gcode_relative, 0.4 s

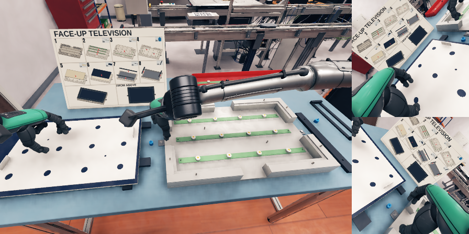R 441 -2 80, 3 0 -100, 95 32 3, 56, tips 15 11 125, 23 83 126, 6 81 125, -10 40 66, -21 39 59. L 424 307 79, 2 -1 -100, -94 33 -2, 49, tips 15 -19 124, 24 -85 126, 6 -81 125, -9 -40 66, -22 -39 60. Base. Head -6 40. Camera 131 -9 446, 69 -8 -72, -10 -99 1

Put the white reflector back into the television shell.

T1 G91 G1 X5.3 Y15.9 Z-0.2 A-0.2 B0.6 C11.5 S25.7
T1 M100 (thumb) 0.0 11.4 0.0
T1 M100 (index) 0.0 -12.0 0.1
T1 M100 (middle) 0.0 -11.1 0.1
T2 G91 G1 X-4.5 Y23.7 Z-0.3 A0.1 B0.2 C-11.6 S24.6
T2 M100 (thumb) 0.2 -3.5 0.1
T2 M100 (index) 0.0 14.0 0.1
T2 M100 (middle) 0.0 11.1 0.1
